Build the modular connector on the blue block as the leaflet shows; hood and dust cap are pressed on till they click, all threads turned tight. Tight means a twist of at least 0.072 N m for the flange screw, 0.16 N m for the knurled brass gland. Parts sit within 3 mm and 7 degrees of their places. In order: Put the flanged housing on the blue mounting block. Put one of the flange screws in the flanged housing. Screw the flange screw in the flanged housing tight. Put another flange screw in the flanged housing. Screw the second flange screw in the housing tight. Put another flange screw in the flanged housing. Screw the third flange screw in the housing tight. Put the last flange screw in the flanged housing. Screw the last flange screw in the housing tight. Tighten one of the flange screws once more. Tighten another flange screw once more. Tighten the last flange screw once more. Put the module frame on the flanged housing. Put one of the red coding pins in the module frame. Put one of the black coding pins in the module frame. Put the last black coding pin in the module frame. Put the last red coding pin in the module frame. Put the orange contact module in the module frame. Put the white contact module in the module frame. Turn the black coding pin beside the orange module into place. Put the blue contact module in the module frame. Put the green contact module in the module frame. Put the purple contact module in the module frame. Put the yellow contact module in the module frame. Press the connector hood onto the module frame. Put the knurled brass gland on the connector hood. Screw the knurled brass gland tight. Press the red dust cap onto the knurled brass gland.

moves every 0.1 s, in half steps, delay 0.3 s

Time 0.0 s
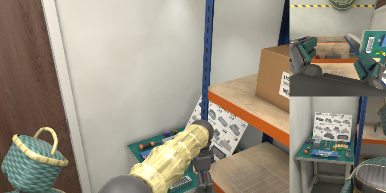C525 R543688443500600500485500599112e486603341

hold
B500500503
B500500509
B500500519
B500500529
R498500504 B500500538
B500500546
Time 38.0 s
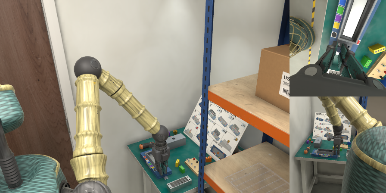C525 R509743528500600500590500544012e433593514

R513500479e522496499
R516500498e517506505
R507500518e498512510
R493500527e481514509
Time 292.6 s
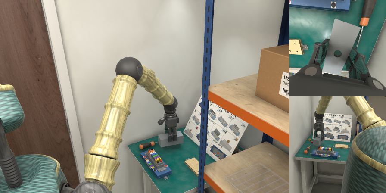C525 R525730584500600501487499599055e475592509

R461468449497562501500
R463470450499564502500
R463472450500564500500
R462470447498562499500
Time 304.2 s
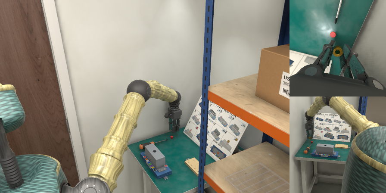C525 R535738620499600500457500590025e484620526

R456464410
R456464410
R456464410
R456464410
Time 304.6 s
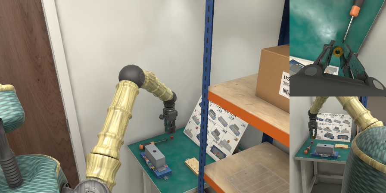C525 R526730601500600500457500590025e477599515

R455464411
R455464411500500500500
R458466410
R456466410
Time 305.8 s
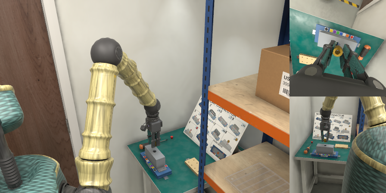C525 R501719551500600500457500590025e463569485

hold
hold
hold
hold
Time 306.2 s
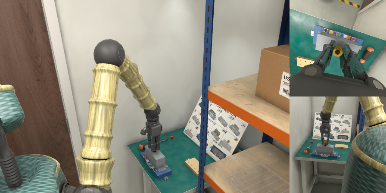C525 R501722551500600500457500590025e463570486

R500502500
R500506500
R498510499
R498510499
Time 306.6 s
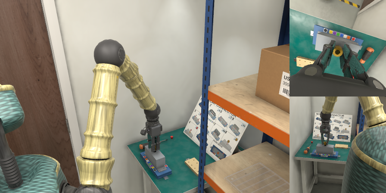C525 R501722551500600500457500590025e464570486

R500508500
R500498500
hold
hold
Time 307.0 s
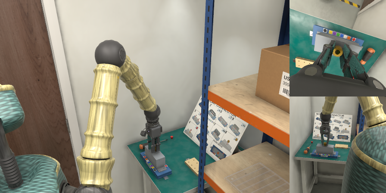C525 R501724551500600500457500590025e464571488

hold
hold
hold
R500500500
R500502500
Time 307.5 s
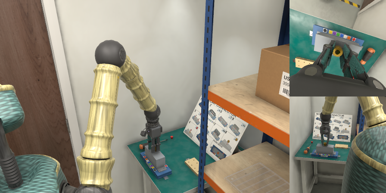C525 R501724551500600500457500590025e464571488

R502502501
hold
R499500502
R497500503
R495500502
R494498500
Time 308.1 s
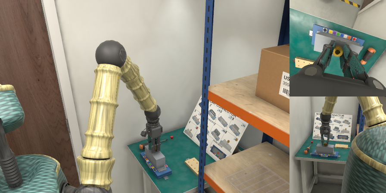C525 R501725551500600500457500590025e464571488

R494498498
R495498496
R498498495
R500498496
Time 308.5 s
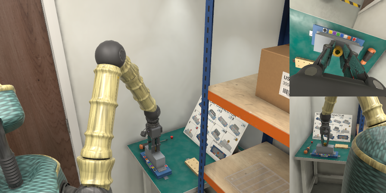C525 R501725551500600500457500590025e464571488

hold
R501498498
R500498500
hold
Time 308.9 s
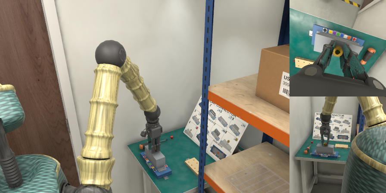C525 R501725551500600500457500590025e464571488

R496500500
hold
hold
hold
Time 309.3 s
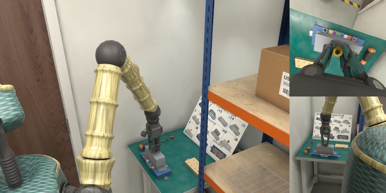C525 R501725551500600500457500590025e464571488

R498500499
R498504499
hold
R498498499
hold
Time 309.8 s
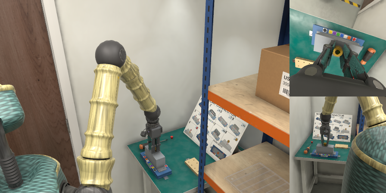C525 R501725551500600500457500590025e464571488

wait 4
R498500499500500500510
hold
R498498499
hold
R500500500
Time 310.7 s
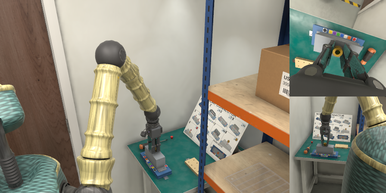C525 R501725551500600500457500590035e464571488

R500506500499500502500
R500508500
hold
hold
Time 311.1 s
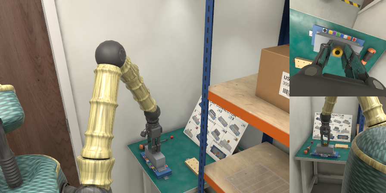C525 R501725551499600500457500590036e465571489

hold
R517500516
R530500528
R506502511
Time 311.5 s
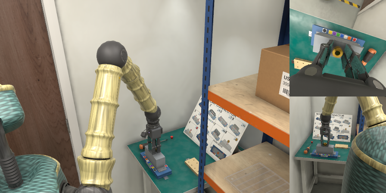C525 R501726551499600500457500590036e465572489

R469500491
R446498479
R447496477
R471498477502502501500
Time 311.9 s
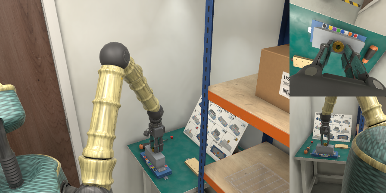C525 R504726553499600499457500590036e467573490

R500498480
R525498493
R542500513
R550500521
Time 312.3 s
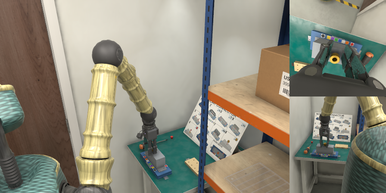C525 R496726548499600500457500590036e462570487

R548500520
R525500524
R498500521
R472498505
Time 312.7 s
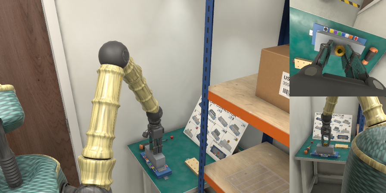C525 R505726552498600500457499590036e469572489

R456498486
R446496479
R448498478
R473498478
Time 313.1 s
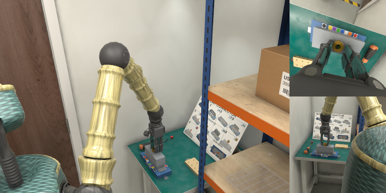C525 R503726553499600500457500590036e467573490

R498498480
R526500494
R543500512
R552500522
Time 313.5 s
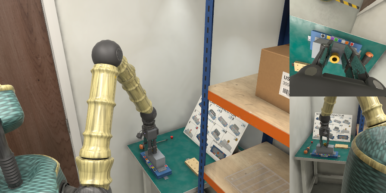C525 R495726548499600500457500590036e461570488

R549500523
R525500524
R498500521
R471500503
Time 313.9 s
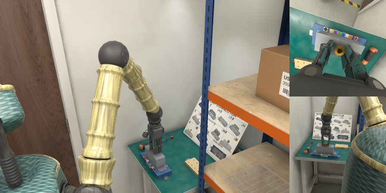C525 R504726551498600500457499590036e467572488

R456498486
R448496480
R448498478
R471498477
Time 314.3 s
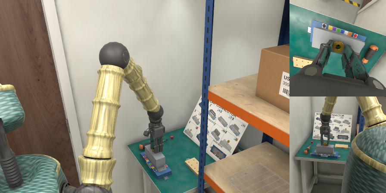C525 R502726552499600500457500590036e465572490

R498498480
R526500494
R545500512
R552500520
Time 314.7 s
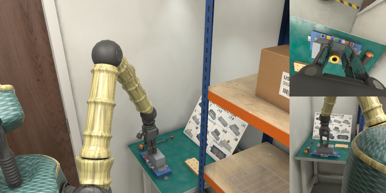C525 R496726548499600500457500590036e462570487

R548500520
R525500524
R500500522
R472500505
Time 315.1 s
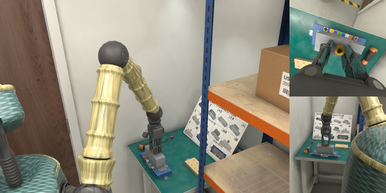C525 R505726552498600500457499590036e468572489

R456498486
R448496480
R450498479
R473498478
